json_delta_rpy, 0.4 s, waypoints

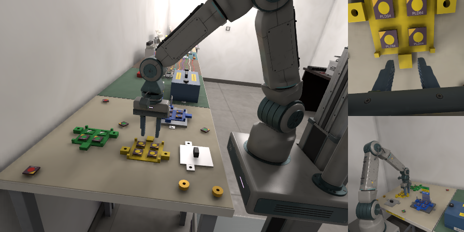R 491 44 33, 0 0 -100, 100 -1 0, 38. Camera 402 645 393, 2 -90 -43, -99 -7 10

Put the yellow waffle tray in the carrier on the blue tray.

{"arm": {"position": {"x": -1.2, "y": 0.2, "z": -18.0}}}
